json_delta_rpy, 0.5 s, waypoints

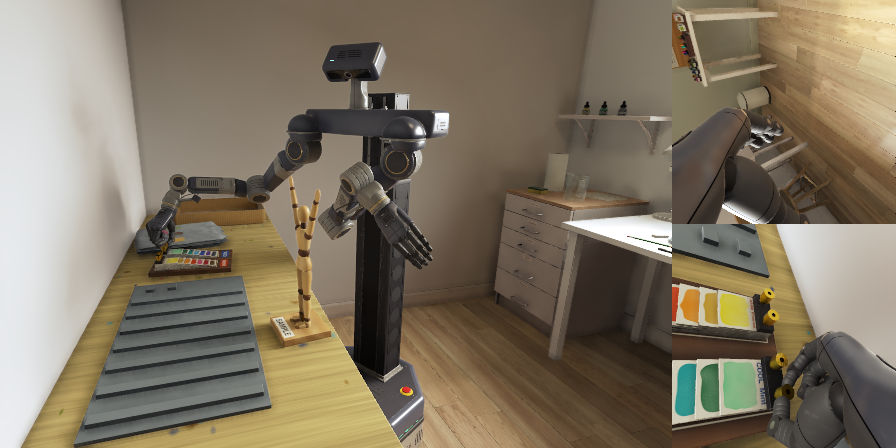R 485 -507 50, -1 1 -100, 92 39 0, 2, tips 18 35 106, 18 60 108, 6 43 71, -9 40 64, -21 39 57. L 199 341 186, -70 29 -65, -58 -76 29, 96, tips 15 12 123, 21 -106 124, 4 -106 125, -13 -107 122, -28 -104 102. Base. Camera 1057 882 533, -70 -66 -27, -69 72 1

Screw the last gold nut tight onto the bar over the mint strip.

{"right": {"position": {"x": -0.3, "y": 0.5, "z": 0.1}, "rotation": {"roll": -0.4, "pitch": 0.1, "yaw": -26.0}, "grip": 0.00, "thumb": {"thumb_x": 2.5, "thumb_y": 22.0, "thumb_z": -15.0}, "index": {"index_x": 5.1, "index_y": -22.1, "index_z": -15.8}, "middle": {"middle_x": 0.0, "middle_y": 0.0, "middle_z": -4.8}, "ring": {"ring_x": -0.3, "ring_y": 0.1, "ring_z": -4.7}, "little": {"little_x": 0.4, "little_y": 0.8, "little_z": -4.0}}, "left": {"position": {"x": -0.2, "y": 0.0, "z": 0.0}, "rotation": {"roll": -0.1, "pitch": 0.0, "yaw": 0.0}}, "base": {"forward": -0.1, "left": 0.0, "turn_left": 0.0}}
